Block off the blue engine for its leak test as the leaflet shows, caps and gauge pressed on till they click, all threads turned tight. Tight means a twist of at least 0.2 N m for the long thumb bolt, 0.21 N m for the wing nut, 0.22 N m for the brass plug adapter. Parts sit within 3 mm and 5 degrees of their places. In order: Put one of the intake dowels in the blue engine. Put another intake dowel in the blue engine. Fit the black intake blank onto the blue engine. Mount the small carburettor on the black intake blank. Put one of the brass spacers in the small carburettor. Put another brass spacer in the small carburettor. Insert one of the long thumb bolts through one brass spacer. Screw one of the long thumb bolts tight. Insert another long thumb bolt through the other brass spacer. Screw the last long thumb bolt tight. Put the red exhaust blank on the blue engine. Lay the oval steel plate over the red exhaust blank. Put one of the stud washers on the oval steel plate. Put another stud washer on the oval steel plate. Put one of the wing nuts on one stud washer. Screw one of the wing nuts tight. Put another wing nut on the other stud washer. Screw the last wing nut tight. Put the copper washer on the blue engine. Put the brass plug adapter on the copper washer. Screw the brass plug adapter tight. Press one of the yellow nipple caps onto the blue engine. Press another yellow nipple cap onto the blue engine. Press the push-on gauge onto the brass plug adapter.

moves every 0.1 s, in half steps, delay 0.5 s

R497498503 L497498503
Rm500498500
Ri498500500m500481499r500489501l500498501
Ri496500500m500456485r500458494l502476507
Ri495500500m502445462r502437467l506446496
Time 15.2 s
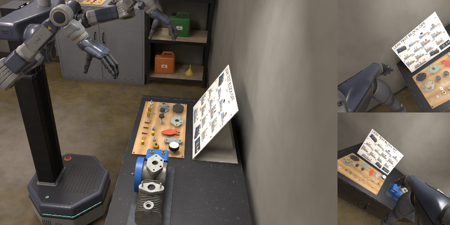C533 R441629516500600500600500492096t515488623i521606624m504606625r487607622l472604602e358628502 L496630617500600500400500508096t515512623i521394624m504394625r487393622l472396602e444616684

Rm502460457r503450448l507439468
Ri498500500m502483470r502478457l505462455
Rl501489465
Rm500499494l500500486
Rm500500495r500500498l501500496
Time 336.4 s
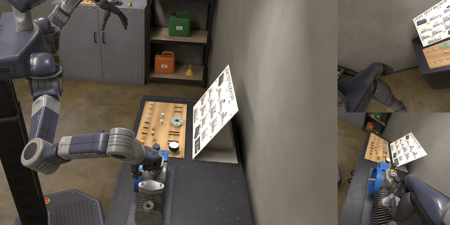C533 R487677432500600501555499583005t518532607i518560608m507544567r490541560l479541554e411658429 L434629647500600500405500467096t515512623i521394624m504394625r487393622l472396602e356625673

hold
hold
R496498501
R497498503
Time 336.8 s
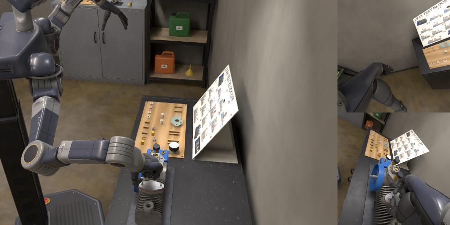C533 R487682431500600501556500583005t518532607i518560608m507544567r490541560l479541554e410661430 L434630647500600500405500467096t515512623i521394624m504394625r487393622l472396602e356625673

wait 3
R498504500498500498500
R498510500
R498510502497500497500
R498506502497500497500
hold
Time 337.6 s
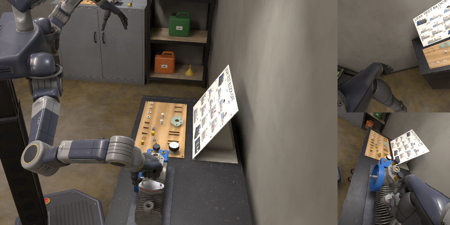C533 R487682431500600501556500583005t518532607i518560608m507544567r490541560l479541554e410661430 L434630647500600500405500467096t515512623i521394624m504394625r487393622l472396602e356625673

R496500501
hold
hold
hold
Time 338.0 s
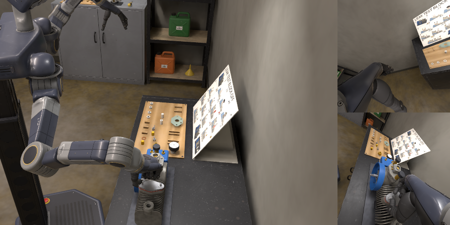C533 R487684431501600499556500583005t518532607i518560608m507544567r490541560l479541554e409663430 L434630647500600500405500467096t515512623i521394624m504394625r487393622l472396602e356625673

R498500500498500500500
R498502500498500502500
R498504500
R498504500
R498504500
R498504500
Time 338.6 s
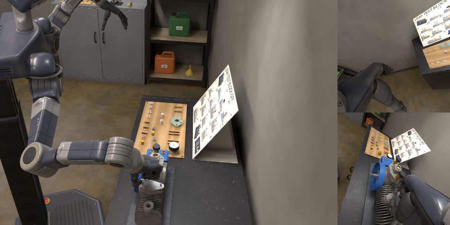C533 R487685431502600498556501583005t518532607i518560608m507544567r490541560l479541554e408663430 L434630647500600500405500467096t515512623i521394624m504394625r487393622l472396602e356625673

R498504500
R498504500
hold
R496504501
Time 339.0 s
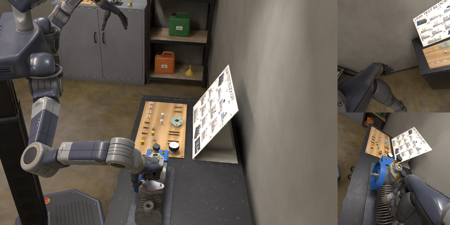C533 R487686431500600498556502583005t518532607i518560608m507544567r490541560l479541554e409663430 L434630647500600500405500467096t515512623i521394624m504394625r487393622l472396602e356625673

R496504501
R498504500
R498504500
R498504500
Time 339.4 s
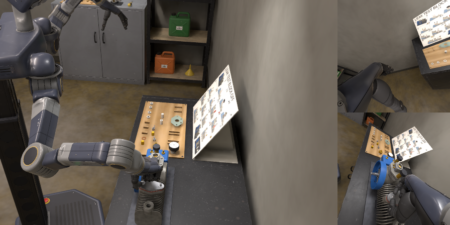C533 R487687431500600498556502583005t518532607i518560608m507544567r490541560l479541554e409664431 L434630647500600500405500467096t515512623i521394624m504394625r487393622l472396602e356625673

R498504500
R498506500
hold
hold
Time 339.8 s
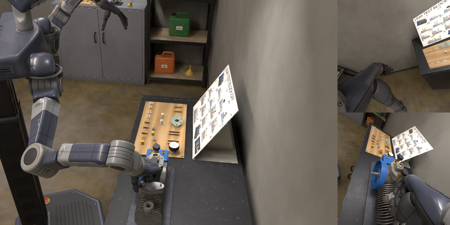C533 R487688431500600498556502583005t518532607i518560608m507544567r490541560l479541554e408665431 L434630647500600500405500467096t515512623i521394624m504394625r487393622l472396602e356625673

Ri501496499m500500501r499500501l500499501
Rt500503499r499500500
Rm500500499l500500499
Rt500504498i501495498r500501498
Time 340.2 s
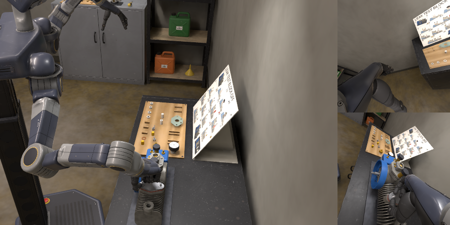C533 R487688431501600498556501583005t518532607i518560607m507544567r490541560l479541554e408665431 L434630647500600500405500467096t515512623i521394624m504394625r487393622l472396602e356625673

Rm500500498l500501498
Rm500500498r500501498
hold
hold
hold
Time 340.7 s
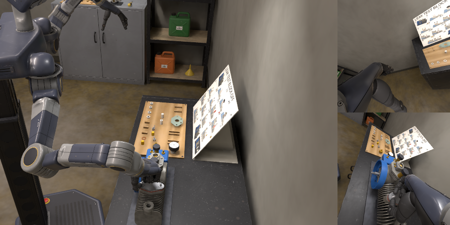C533 R487688431501600498556501583005t518532607i519560607m507544568r490541560l479540555e408665431 L434630647500600500405500467096t515512623i521394624m504394625r487393622l472396602e356625673

R498500500t500502499i500498499
Rt500501500i500499500
Rt500498500i500502500
Rt500496501i500503500
R498498500t500495500i500505500
R496496499t500495501
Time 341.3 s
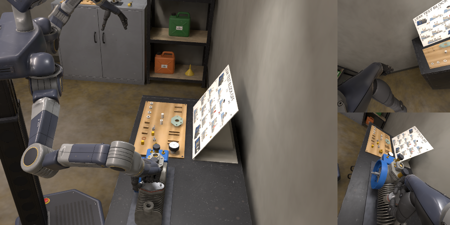C533 R487688431501600498556501583005t518532607i519560607m507544565r490542558l478541553e408665431 L434630647500600500405500467096t515512623i521394624m504394625r487393622l472396602e356625673

R496494499t500497500
R498492500t500500499i499502500m500499504r500498503l501498502
Rm500500506r500497504l500499504
Rm499500506r500499506
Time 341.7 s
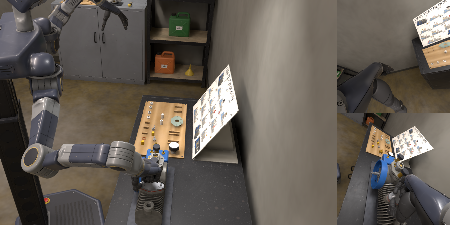C533 R487688431500600498556502583007t518531607i519561607m507544565r490542558l478541553e408665431 L434630647500600500405500467096t515512623i521394624m504394625r487393622l472396602e356625673

Rm499500505l500500503
Rm500500504r500501503
R496496501r500500502l500500502
R496486501m500500501r500500502
